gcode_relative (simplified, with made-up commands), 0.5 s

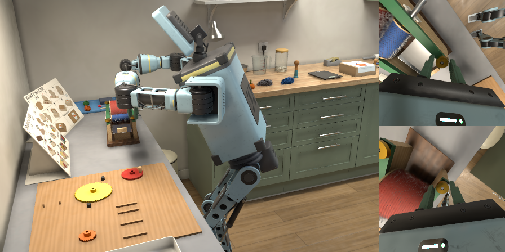R 613 -372 968, 0 0 -100, -30 -95 0, 37. L 482 -83 967, 1 1 -100, -88 47 0, 37. Base. Camera -216 1682 1620, 20 -91 -36, -98 -21 -4

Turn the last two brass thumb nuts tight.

T1 G91 G1 X-0.9 Y0.2 Z0.4 A0.0 B0.0 C55.9 S37.0
T2 G91 G1 X0.3 Y0.1 Z-0.1 A-0.5 B0.1 C55.7 S36.8
